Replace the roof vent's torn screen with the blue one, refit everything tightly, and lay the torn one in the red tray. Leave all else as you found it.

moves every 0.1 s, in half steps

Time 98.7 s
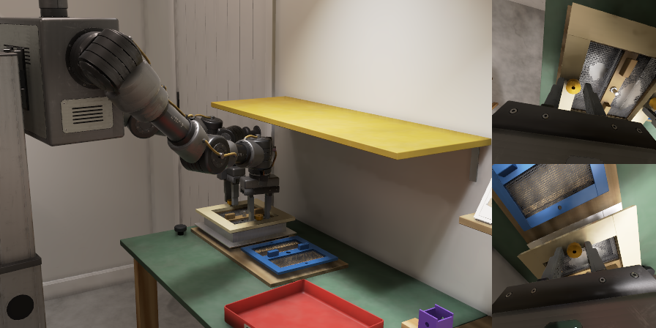C514 R510652689499600500403499476040e473586624 L488652727500600501550500413038e420579710

R497500499499622498500
R500500500499622498500
R499500498500620500500
R500498500500596500500
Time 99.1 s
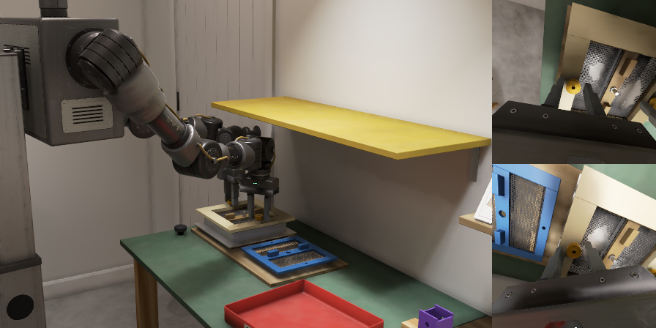C514 R510652689499600500416500554040e469589624 L488652727500600501550500413038e420579710

R500500500500552500500
R500500500499516498500
hold
hold
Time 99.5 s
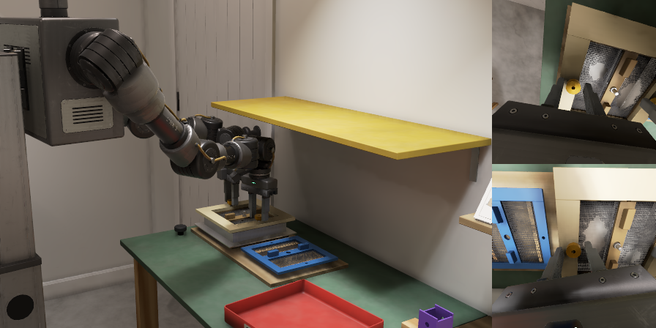C514 R510652689500600500431500572040e468589625 L488652727500600501550500413038e420579710

R500500500500500500460
R500500500
hold
hold
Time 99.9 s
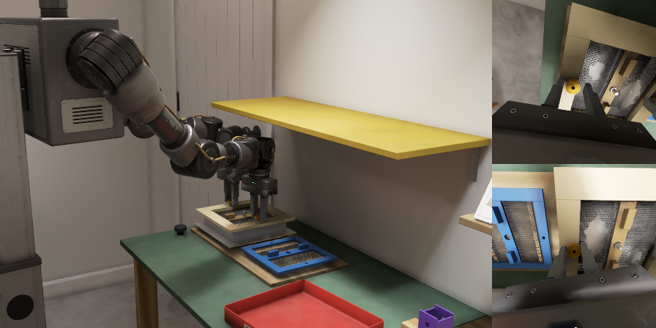C514 R510652689500600500431500572025e468589625 L488652727500600501550501413038e420579710

R500500500
hold
R500500500500492500500
R500500500500454500500
R500500500500412500500
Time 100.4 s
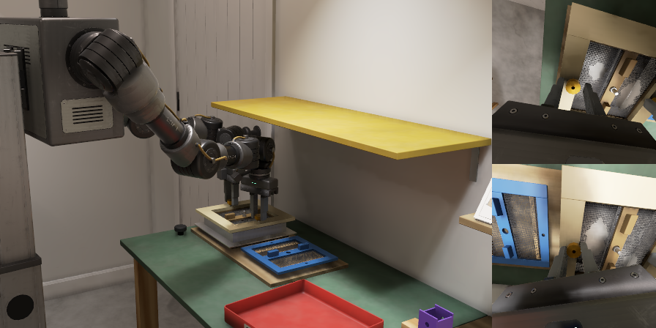C514 R510652689500600500419500559025e468589624 L488652727500600501550501413038e420579710

R500500500500386500500
R500500500500380500500
R500500500500380500500
R500500500500378500500
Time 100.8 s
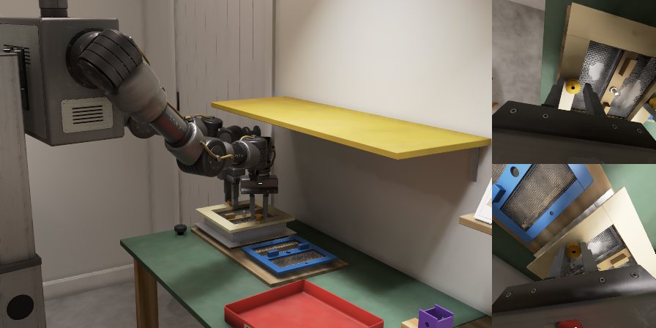C514 R510652689500600500401500485025e472588624 L488652727500600501550501413038e420579710

R502500499500378500500
R502500499500378500500
R502500499500378500500
R502500499500386500500
